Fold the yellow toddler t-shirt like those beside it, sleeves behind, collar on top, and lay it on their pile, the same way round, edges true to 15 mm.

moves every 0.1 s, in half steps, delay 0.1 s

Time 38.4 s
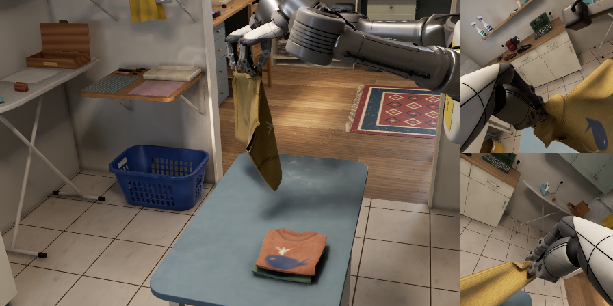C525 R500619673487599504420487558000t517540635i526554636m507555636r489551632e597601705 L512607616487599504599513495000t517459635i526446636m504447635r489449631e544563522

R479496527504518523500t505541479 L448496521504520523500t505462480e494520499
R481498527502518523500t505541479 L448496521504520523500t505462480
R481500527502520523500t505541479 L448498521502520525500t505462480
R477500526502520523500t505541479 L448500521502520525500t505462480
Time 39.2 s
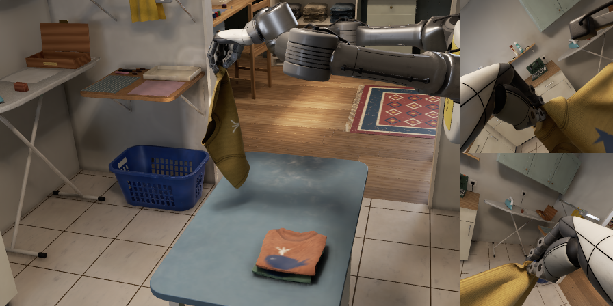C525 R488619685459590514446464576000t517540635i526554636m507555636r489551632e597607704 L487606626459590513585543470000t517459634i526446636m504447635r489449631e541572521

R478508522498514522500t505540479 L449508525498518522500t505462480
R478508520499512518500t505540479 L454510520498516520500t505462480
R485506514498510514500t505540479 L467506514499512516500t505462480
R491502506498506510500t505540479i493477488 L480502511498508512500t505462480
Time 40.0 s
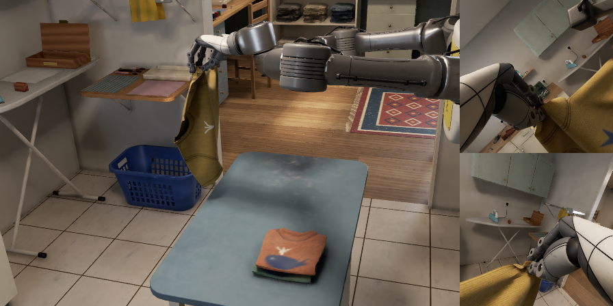C525 R481621691445581518464457583000t517540635i526554636m507555636r489551632e595613701 L473608633444581518569557455000t517459634i526446636m504447635r489449631e539579524

Rt505540479 Lt505462480
Rt505540479 Lt505462480
Rt505540479 Lt505462480
R504500499t505540479 L504498499t505462480
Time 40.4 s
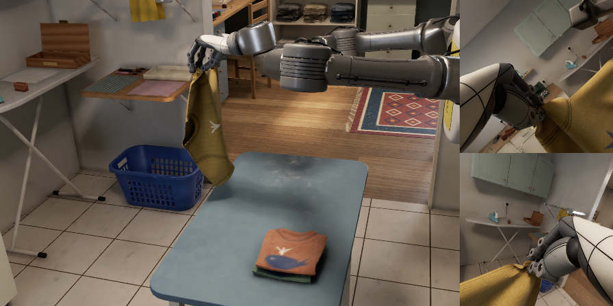C525 R481621691445581518464457583000t517540635i526554636m507555636r489551632e595613701 L472608633445581519569557456000t517459634i526446636m504447635r489449631e539579524

R506502499t505540479 L506500499t505462480
R511504498500502502500t505540479 L510504500500502502500t505462480
R514508498t505540479 L514510498t505462480
R521514498498502502500t505540479 L519514497498502500500t505462480
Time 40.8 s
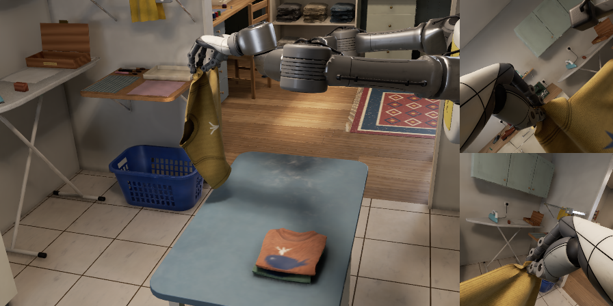C525 R481622691444581519464456583000t517540635i526554636m507555636r489551632e596613701 L473609633444581519568558455000t517459634i526446636m504447635r489449631e539580524

R525520496498504500500t505540479e507512505 L525520496498502500500t505462480
R529524495498504500500t505540479e511514508 L531524495498502502500t505462480
R535528496496504501500t505540479 L536528494498504502500t505462480
R540532495496506501500t505540479 L540532493498504500500t505462480
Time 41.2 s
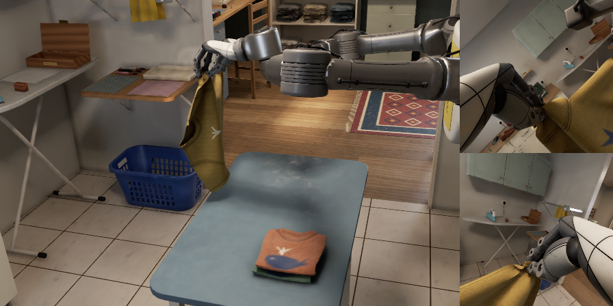C525 R486626690444581519466457584000t517540635i526554636m507555636r489551632e598616703 L478613632444581519567557454000t517459634i526446636m504447635r489449631e539582522

R544536494496506499500t505540479 L546536492t505462480
R548538492496504497500t505540479 L552538493496502497500t505462480e499514494
R550540493497504495500t505540479 L556538492495504495500t505462480e500508498
R552538493497504495500t505540479 L560538492495504495500t505462480e500512498
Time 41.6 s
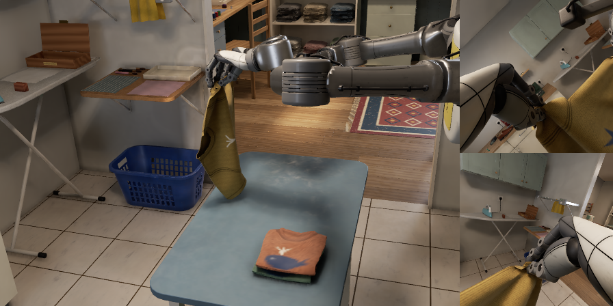C525 R494633689445581518469460586000t517540635i526554636m507555636r489551632e602623706 L486621630445581519567557451000t517459634i526446636m504447635r489449631e539586520

R554540491495504493500t505540479 L560540492497502493500t505462480e499518496
R552540491495504493500t505540479 L558542492497502493500t505462480e498520498
R552542493497504495500t505540479 L558542492497502495500t505462480e498520500
R554544493497502495500t505540479 L558544492495502495500t505462480
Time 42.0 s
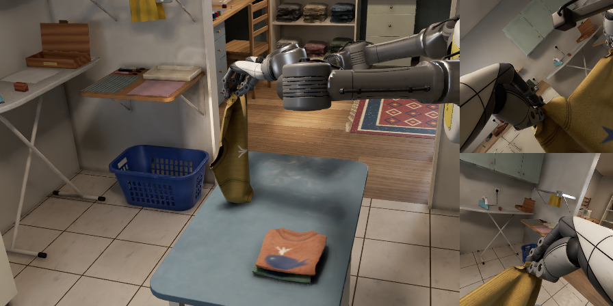C525 R505642687448584517470463588000t517540635i526554636m507555636r489551632e608628709 L498629629448584518568553449000t517459634i526446636m504447635r489449631e539588518

R554542493497502493500t505540479 L556540492497502495500t505462480
R554542491497502493500t505540479e523524510 L556542492497502495500t505462480
R554542491497502493500t505540479e525522510 L556544492497502495500t505462480
R554542491497502493500t505540479e527526509 L556544492497502493500t505462480
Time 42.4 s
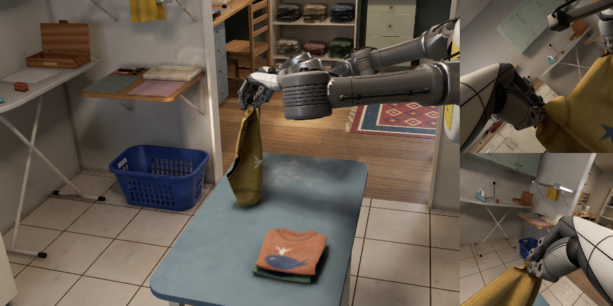C525 R516651686451586516470466589000t517540635i526554636m507555636r489551632e614635711 L510639627451586517568550447000t517459634i526446636m504447635r489449631e539594518

R552542493497502495500t505540479e528528505 L556542492497502493500t505462480
R552544493497502495500t505540479e528528505 L556544492497502495500t505462480
R552544493497502493500t505540479e526528503 L556544494497502495500t505462480
R552544491499502494500t505540479e526528503 L554544493497502493500t505462480
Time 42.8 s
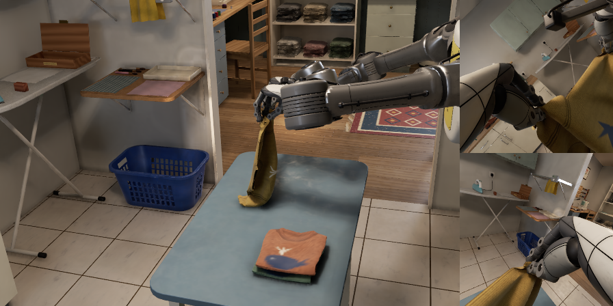C525 R527661684454588515470469590000t517540635i526554636m507555636r489551632e620640714 L521648625454588516569546445000t517459634i526446636m504447635r489449631e539599519

R552544493499502494500t505540479e526526503 L554544491495502493500t505462480
R552546493497502493500t505540479e530526503 L554546491495502495500t505462480
R550544493497504493500t505540479e528526501 L554546493497502495500t505462480
R550544493497504493500t505540479e528526501 L554548493497504493500t505462480
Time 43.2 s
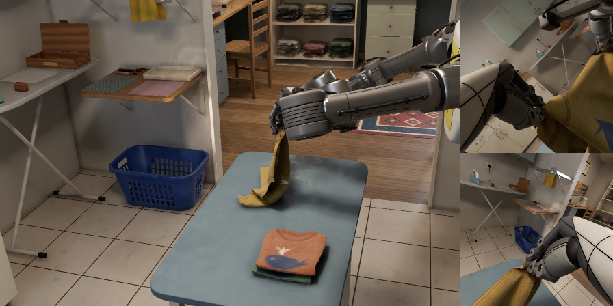C525 R537670683458590514470472591000t517540635i526554636m507555636r489551632e627646715 L532658624458590514570542443000t517459634i526446636m504447635r489449631e539606521

R550546491497502493500t505540479e530526501 L552546491497504493500t505462480
R550546493497502493500t505540479e532524502 L552546491497502493500t505462480
R548546492497502495500t505540479e531522499 L554546491497500493500t505462480
R548546492497502493500t505540479 L552548491497500493500t505462480
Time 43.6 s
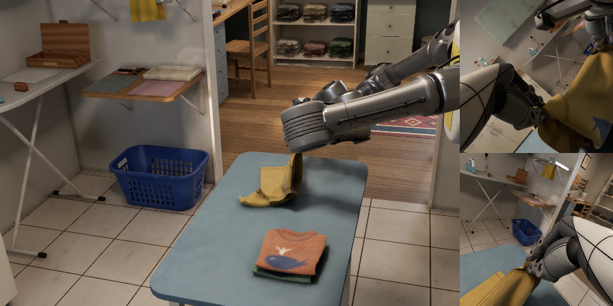C525 R548680681462592513471475592000t517540635i526554636m507555636r489551632e634651715 L543668622462592513571538441000t517459634i526446636m504447635r489449631e540614523

R548546492497502493500t505540479 L552548493497502493500t505462480e509540518
R548544492497502493500t505540479 L552548493497502493500t505462480e509538518
R546546492497502493500t505540479 L552548491497500493500t505462480e511542516
R546546492497502493500t505540479 L550548491497500493500t505462480e514544515
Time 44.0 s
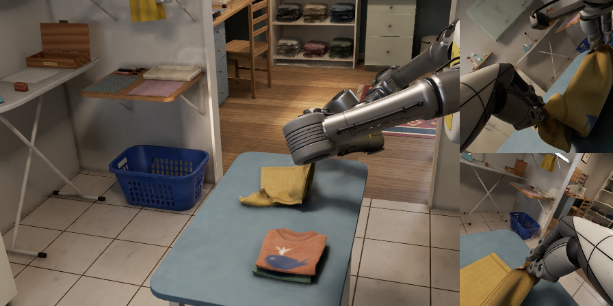C525 R558690680466593511471478593000t517540635i526554636m507555636r489551632e641656715 L554678621466593512572534440000t517459634i526446636m504447635r489449631e542623527

R546546492497504493500t505540479 L550548491497500493500t505462480e514542515
R546544492497504491500t505540479 L550548493497500493500t505462480
R546544492497502491500t505540479 L550548493497500491500t505462480
R544542494497502493500t505540479 L550548493497500491500t505462480
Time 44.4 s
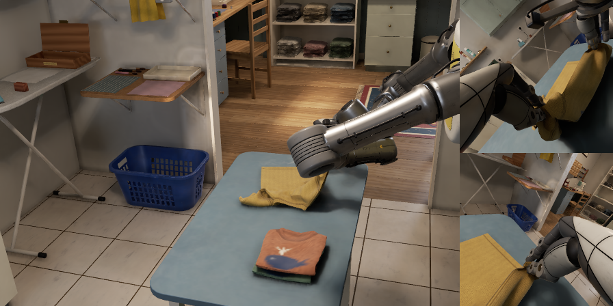C525 R567700678471595510472482594000t517540635i526554636m507555636r489551632e647661714 L565688619471595510574529439000t517459634i526446636m504447635r489449631e545633530

R544540494497502493500t505540479e527512499 L550546491497500493500t505462480e518540511
R540534493497502493500t505540479e522508500 L546540492497500493500t505462480e516534511
R536528494497502493500t505540479e518508499 L542534493497500493500t505462480e515530509
R529524495497502493500t505540479 L536530494499500494500t505462480e515528507
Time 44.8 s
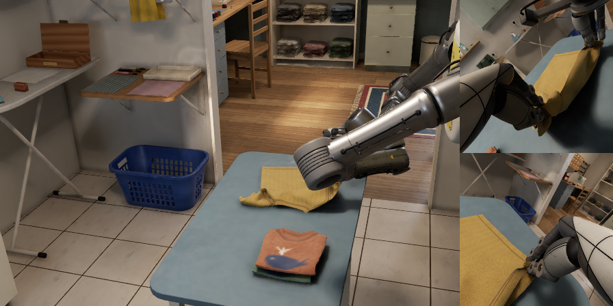C525 R576709677475597508472485595000t517540635i526554636m507555636r489551632e653663714 L575698617475597508575524439000t517459634i526446636m504447635r489449631e549642532

R525520496499502494500t505540479 L532526493499500496500t505462480e511522504
R521516496499500496500t505540479 L527522495499500496500t505462480
R519514495499500496500t505540479 L521516496499500496500t505462480
R515510497t505540479 L515512497t505462480
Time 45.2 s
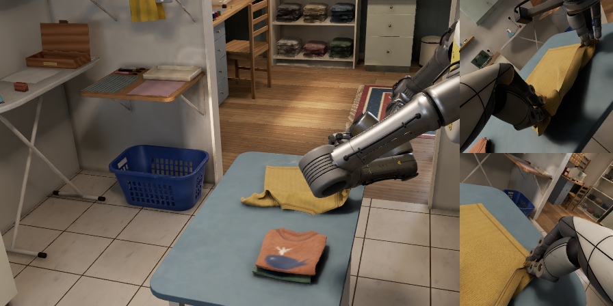C525 R581713676479598507473487595000t517540635i526554636m507555636r489551632e657665713 L581704617479598507576521439000t517459634i526446636m504447635r489449631e552648534

R509504497t505540479 L511506498t505462480
Rt505540479 L507502497t505462480
R502500498t505540479 Lt505462480
Rt505540479 Lt505462480
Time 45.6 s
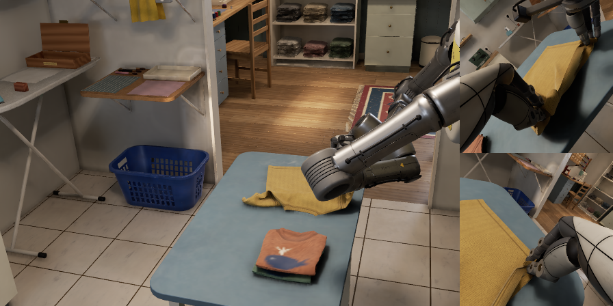C525 R583715676480598507472488595000t517540635i526554636m507555636r489551632e658665713 L583706616480598507576520439000t517459634i526446636m504447635r489449631e553650534

Rt505540479 Lt505462480
Rt505540479 Lt505462480
Rt505540479 L500498500t505462480
R500496498t505540479 L496496499500500498500t505462480
R496494499t505540479 L490492498t505462480
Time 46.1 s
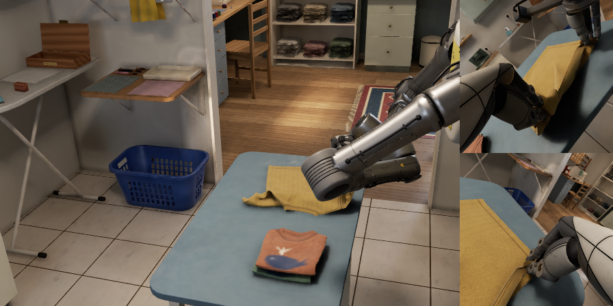C525 R583715676480598507472488595000t517540635i526554636m507555636r489551632e658665713 L583706616480598507576520439000t517459634i526446636m504447635r489449631e553650534

R494494499t505540479 L484486499499500496500t505462480
R492492499t505540479 L478482500497500493500t505462480
R490492500t505540479 L469478501497500493500t505462480e478462486
R490492500t505540479 L467478502499502494500t505462480e478458486
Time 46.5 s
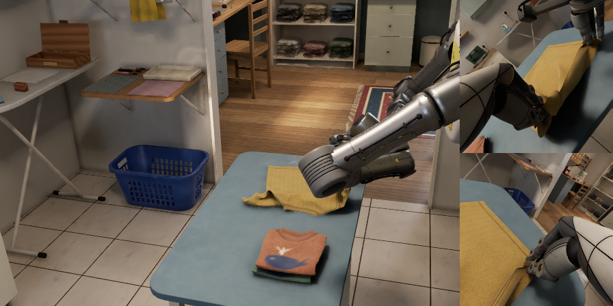C525 R582714676480598507472488595000t517540635i526554636m507555636r489551632e657665713 L580703617484599505577516438000t517459634i526446636m504447635r489449631e551646532

R490492500t505540479 L467480502499502494500t505462480
R490492500t505540479 L467486500497500491500t505462480
R490494500t505540479 L467490500497500491500t505462480
R490498500t505540479 L469496501499500494500t505462480
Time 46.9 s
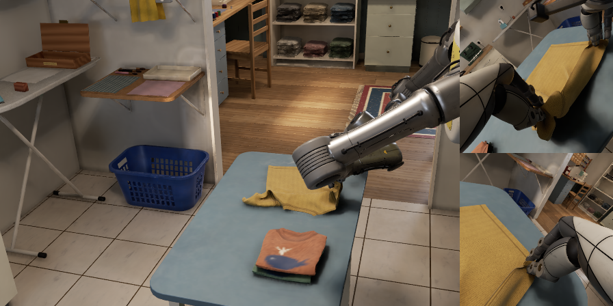C525 R579713676481598507472488595000t517540635i526554636m507555636r489551632e656665713 L572700617489599503578510438000t517459634i526446636m504447635r489449631e547639529

R490500500t505540479 L469502501499500496500t505462480
R492502499t505540479 L469508501499500494500t505462480e494480489
R492502499498500498500t505540479 L469514501499500494500t505462480e494480491
R492504499t505540479 L471518501499500496500t505462480
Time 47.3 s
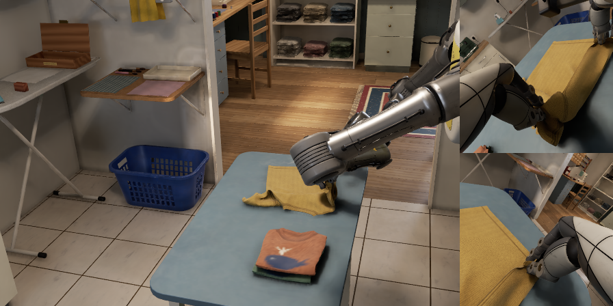C525 R577713677481598507472488595000t517540635i526554636m507555636r489551632e654665712 L566701618494600502578506438000t517459634i526446636m504447635r489449631e546635526

R492506499t505540479 L471522501499500496500t505462480
R492508499t505540479 L471526501499500496500t505462480
R492508501500500498500t505540479 L472528499499500496500t505462480
R494506501t505540479 L476528500499500496500t505462480
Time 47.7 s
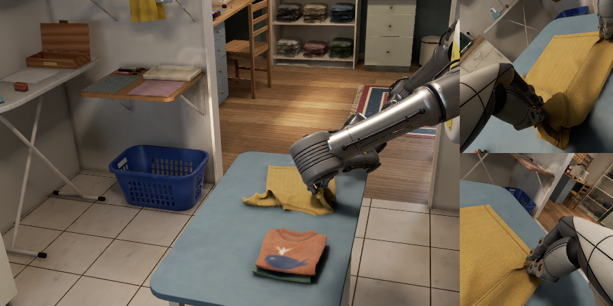C525 R575715677482598506472489595000t517540635i526554636m507555636r489551632e653665712 L560707618497600501578503438000t517459634i526446636m504447635r489449631e545633524

R496506499498500498500t505540479e490496500 L478524500499500496500t505462480
R498506500t505540479 L484518499t505462480
R498502500t505540479 L490512498500500498500t505462480
R500500500t505540479 L496506499t505462480
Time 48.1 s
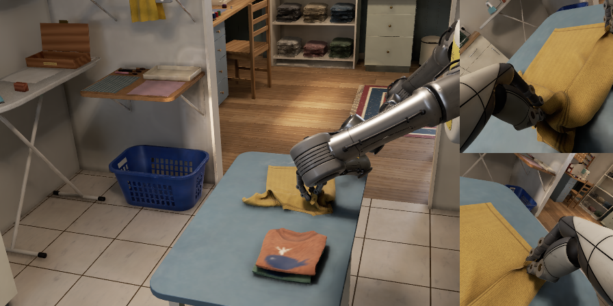C525 R574717677483598505472490596000t517540635i526554636m507555636r489551632e652665712 L556712619500600500578500438000t517459634i526446636m504447635r489449631e546634523

Rt505540479 Lt505462480
Rt505540479 Lt505462480
Rt505540479 Lt505462480
Rt505540479 Lt505462480
Rt505540479 L500498500t504467484i494519491m502507495r500497501
Rt505540479 L498498502t500490495i499497500m502493500r500489502
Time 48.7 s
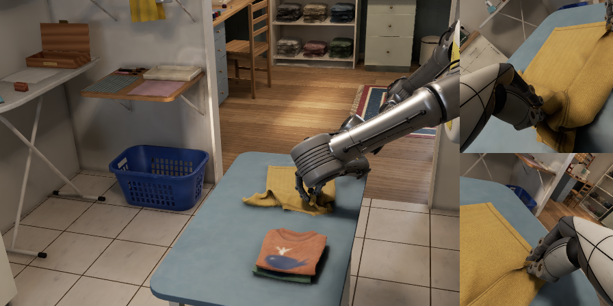C525 R574717677483598505472490596000t517540635i526554636m507555636r489551632e652665712 L555712619500600500578500438000t517459634i526446636m504447635r489449631e546634523

Rt505540479 L495498503t497517500i501478501m502475502r500471502
Rt505540479 L493496503t496526500i500474500m501472501r500467501
Rt505540479 L493496503t495530500i500473498m501477499r500478499e495490505
Rt505540479 L495496503t498515500i498485499m501488499r500491498
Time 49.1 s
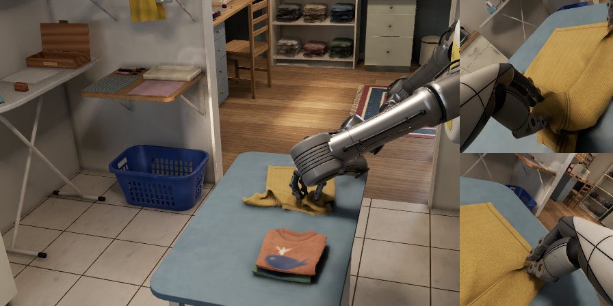C525 R574717677483598505472490596000t517540635i526554636m507555636r489551632e652665712 L554712620500600500578500438037t514476634i526424636m506421636r489418633e546634523

Rt505540479 L495498503t499504500i498494499m500496499
Rt505540479 L495496503m500499500
Rt505540479 L495496503
Rt505540479 L495496503
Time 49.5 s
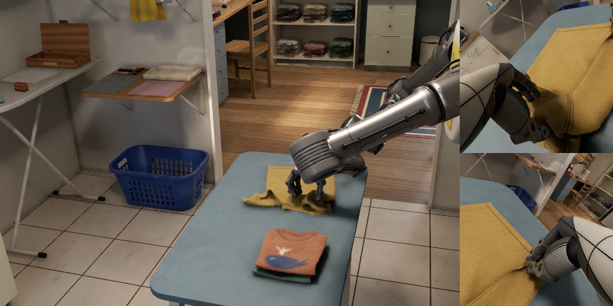C525 R574717677483598505472490596000t517540635i526554636m507555636r489551632e652665712 L553712620500600500578500438054t513485634i524414635m506414635r489414631e545633524

Rt505540479 L495496503
Rt505540479 L493496503
Rt505540479 L493498503
Rt505540479 L495498503
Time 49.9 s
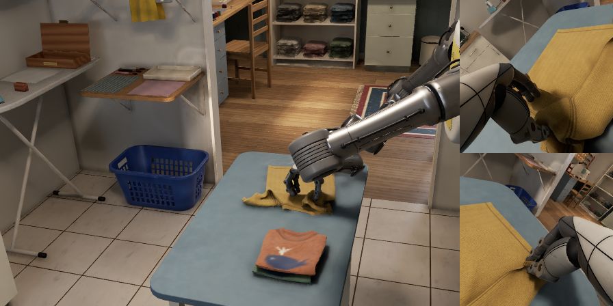C525 R574717677483598505472490596000t517540635i526554636m507555636r489551632e652665712 L551711621500600500578500438054t513484634i524414635m506414635r489414631e545632525

Rt505540479 L495494503
Rt505540479 L496486501
Rt505540479 L496476497
Rt505540479 L495464495e491472496
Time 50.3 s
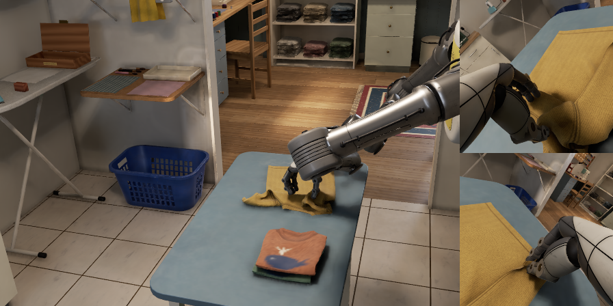C525 R574717677483598505472490596000t517540635i526554636m507555636r489551632e652665712 L550710622500600500578500438054t513484634i524414635m506414635r489414631e544631525

Rt505540479 L491458494e489464494
Rt505540479 L489456492e489464492
Rt505540479 L490460488e492468486
Rt505540479 L489464484e493470481
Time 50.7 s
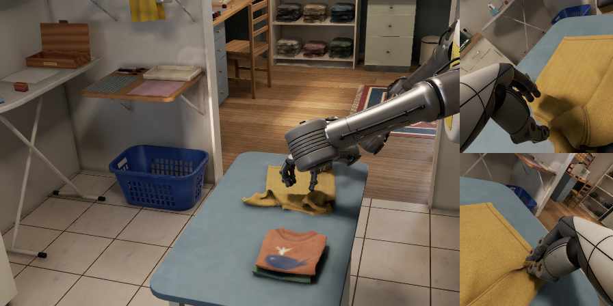C525 R574717677483598505472490596000t517540635i526554636m507555636r489551632e652665712 L548702621500600500578500438054t513484634i524414635m506414635r489414631e543625524

Rt505540479 L488466478500502500500e496470475
Rt505540479 L487470471500504500500e498470467
Rt505540479 L484472465500506500500e499466459
Rt505540479 L483476458500506500500e502468454
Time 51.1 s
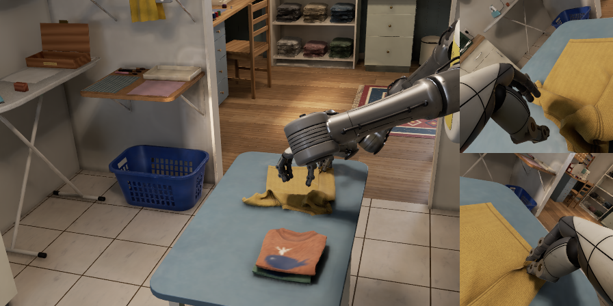C525 R574717677483598505472490596000t517540635i526554636m507555636r489551632e652665712 L545695616500600500577500436054t513484634i524414635m506414635r489414631e542619518

Rt505540479 L482478452500506500500e505466448
Rt505540479 L484482451500508500500
Rt505540479 L487488457
Rt505540479 L491492468500504500500
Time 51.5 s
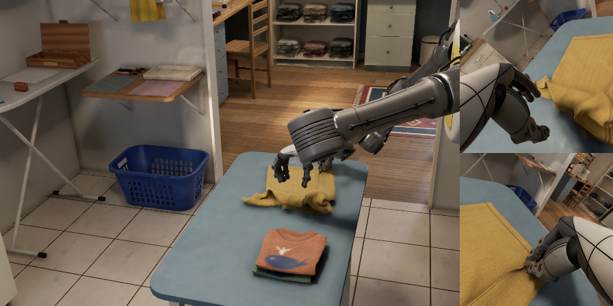C525 R574717677483598505472490596000t517540635i526554636m507555636r489551632e652665712 L541691607500600500574500432054t513484634i524414635m506414635r489414631e543612508

Rt505540479 L495496481
Rt505540479 L497498491500502500500
Rt505540479
Rt505540479
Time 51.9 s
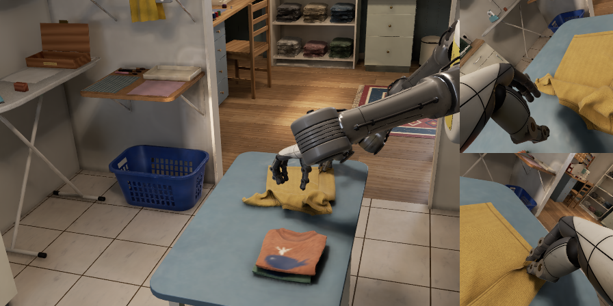C525 R574717677483598505472490596000t517540635i526554636m507555636r489551632e652665712 L539691603500600500572500431054t513484634i524414635m506414635r489414631e544610503

Rt505540479
Rt505540479 L504500501500498500500t499504500i500496500m500496500r500496500
Rt505540479 L506504503500494500500t499505500i500495500m500495500r500494500
Rt505540479 L507512507500488500500r500495500
Rt505540479 L508522514500482500500
Rt505540479 L511530516500478500500
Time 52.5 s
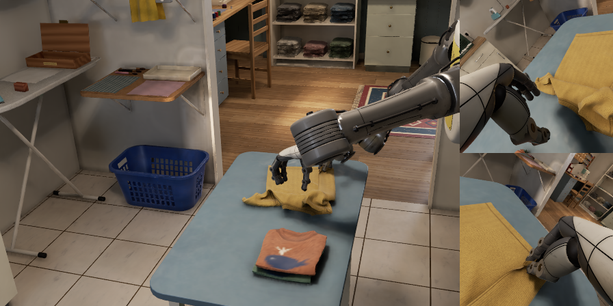C525 R574717677483598505472490596000t517540635i526554636m507555636r489551632e652665712 L540692604500600500575500434063t512489634i524410635m507410635r489409631e544612504

Rt505540479 L513534519500476500500
Rt505540479 L513536517500476500500e499542540
Rt505540479 L511536516500478502500
Rt505540479 L512536514500480502500
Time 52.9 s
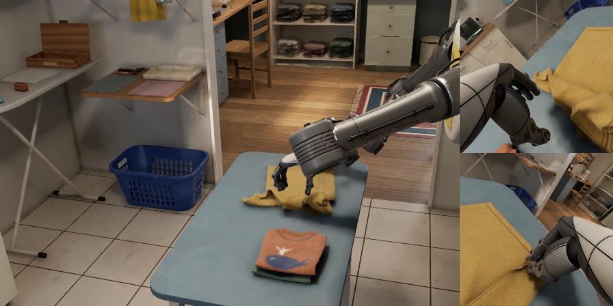C525 R574717677483598505472490596000t517540635i526554636m507555636r489551632e652665712 L542699608501600500585500448064t512489634i524409635m507409635r489408631e544621511

Rt505540479 L510538512500480500500
Rt505540479 L508538512500482500500
Rt505540479 L508538510500484502500
Rt505540479 L508538510500486502500e510534526
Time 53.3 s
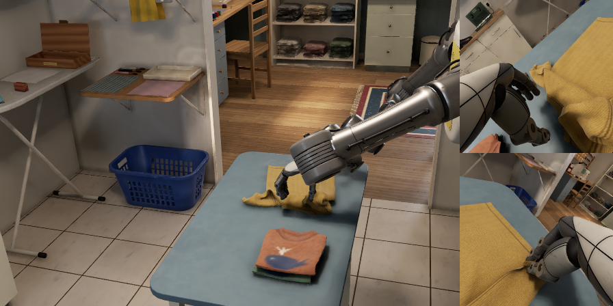C525 R574717677483598505472490596000t517540635i526554636m507555636r489551632e652665712 L544707611501600500592499460064t512489634i524409635m507409635r489408631e545631518

Rt505540479 L507540507502488502500e510530524
Rt505540479 L505538507502490502500e511530520
Rt505540479 L505536505500492502500
Rt505540479 L506528503500494502500
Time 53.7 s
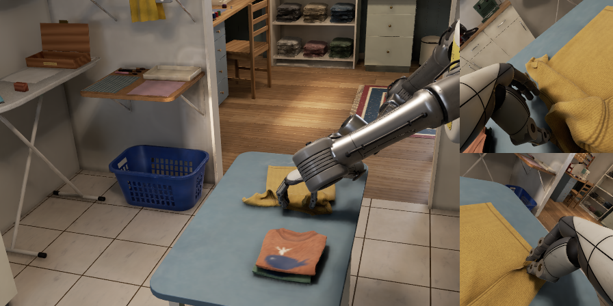C525 R574717677483598505472490596000t517540635i526554636m507555636r489551632e652665712 L545715613500600501595501469064t512489634i524409635m507409635r489408631e548638522

Rt505540479 L504520501
Rt505540479 L502510498502500502500
Rt505540479 L500502498502500502500
Rt505540479
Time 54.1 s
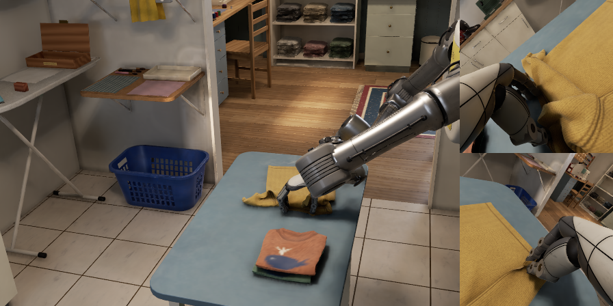C525 R574717677483598505472490596000t517540635i526554636m507555636r489551632e652665712 L545720613499600501596502471064t512490634i524409635m507409635r489408631e549641524

Rt505540479
Rt505540479
R500498498t505540479
Rt505540479 L503502494500498500500t500499500
Rt505540479 L504502491
Rt505540479 L503502484500496502500
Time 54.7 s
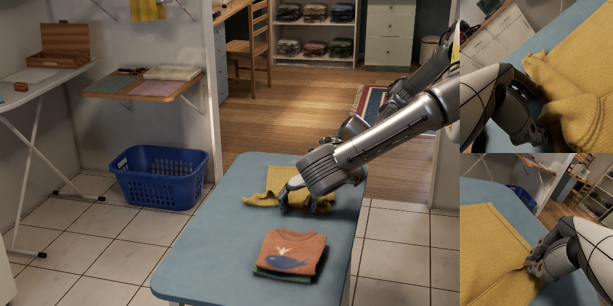C525 R574717677483598505472490596000t517540635i526554636m507555636r489551632e651665711 L545720613499600501596501472064t512489634i524409635m507409635r489408631e549642524

Rt505540479 L504502478500494502500
Rt505540479 L505502474500492502500
Rt505540479 L507502473500490500500
Rt505540479 L507502473500490500500
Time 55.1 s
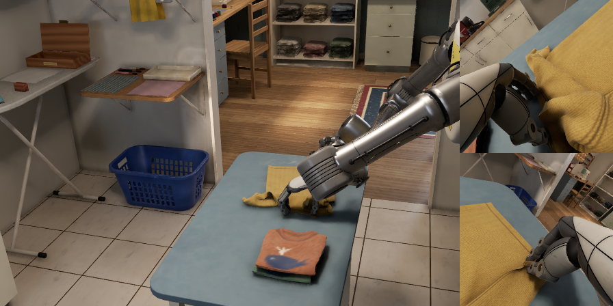C525 R574717677483598505472490596000t517540635i526554636m507555636r489551632e651665711 L546720610498600501597502476063t512488634i524409635m507409635r489408631e550642521

Rt505540479 L507502473500492500500t500501500e502500486
Rt505540479 L507502473500492502500
Rt505540479 L509502471500490502500
Rt505540479 L511502473500488500500t500501500
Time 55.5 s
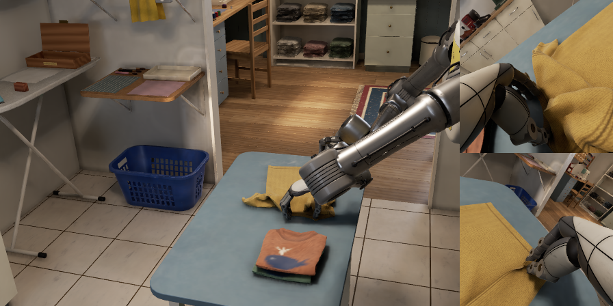C525 R574717677483598505472490596000t517540635i526554636m507555636r489551632e651665711 L547720605498600501598502482063t512489634i524409635m507409635r489408631e551643518

Rt505540479 L513502474500490500500
Rt505540479 L513502474500490502500t500502501
Rt505540479 L513502474500488502500
Rt505540479 L513502474500488500500
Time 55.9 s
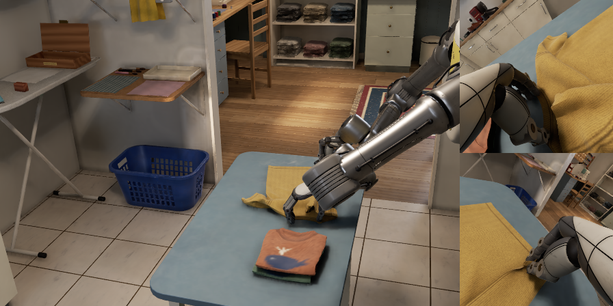C525 R574717677483598505472490596000t517540635i526554636m507555636r489551632e651665711 L549720600498600501599502490063t512489634i524409635m507409635r489408631e552645515

Rt505540479 L514504476500488500500t500502500
Rt505540479 L514504476500488502500e505508493
Rt505540479 L514504476500490502500
Rt505540479 L514502478498492502500
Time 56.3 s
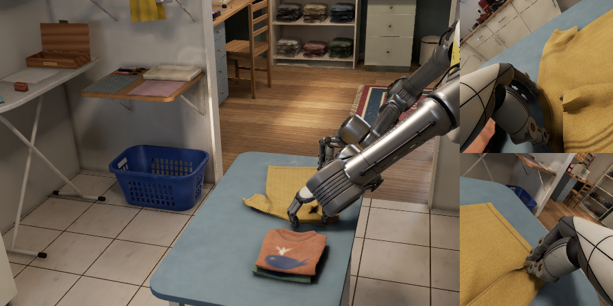C525 R574717677483598505472490596000t517540635i526554636m507555636r489551632e651665711 L551720595499600501600501499064t512489634i524409635m507409635r489408631e554647512

Rt505540479 L511502484498492500500
Rt505540479 L508504489
Rt505540479 L505502493500498502500
Rt505540479
